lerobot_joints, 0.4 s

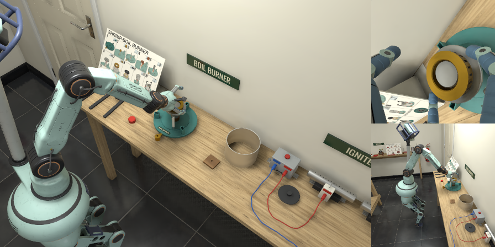R joints 12 19 111 100 25 62, 606 -31 154, 72 25 -64, -62 -16 -76, 111, tips 0 -63 147, 55 31 147, -55 32 147. Torso joints 254. Base. Camera -105 -920 1330, 42 49 -76, 76 -66 0
{"j1.pos": 12.1, "j2.pos": 19.1, "j3.pos": 110.9, "j4.pos": 100.3, "j5.pos": 25.0, "j6.pos": 61.9, "grip.pos": 78, "thumb_x.pos": 0.0, "thumb_y.pos": -63.4, "thumb_z.pos": 146.8, "index_x.pos": 55.5, "index_y.pos": 31.3, "index_z.pos": 147.0, "middle_x.pos": -54.6, "middle_y.pos": 31.7, "middle_z.pos": 147.0, "t1.pos": 254.0, "forward.pos": 0.0, "left.pos": 0.0, "turn_left.pos": 0.0}

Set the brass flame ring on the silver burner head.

{"j1.pos": 12.8, "j2.pos": 16.3, "j3.pos": 111.5, "j4.pos": 94.5, "j5.pos": 25.5, "j6.pos": 66.5, "grip.pos": 81, "thumb_x.pos": 0.0, "thumb_y.pos": -65.4, "thumb_z.pos": 146.8, "index_x.pos": 56.4, "index_y.pos": 33.3, "index_z.pos": 146.9, "middle_x.pos": -56.6, "middle_y.pos": 32.7, "middle_z.pos": 147.0, "t1.pos": 254.0, "forward.pos": 0.0, "left.pos": 0.0, "turn_left.pos": 0.0}
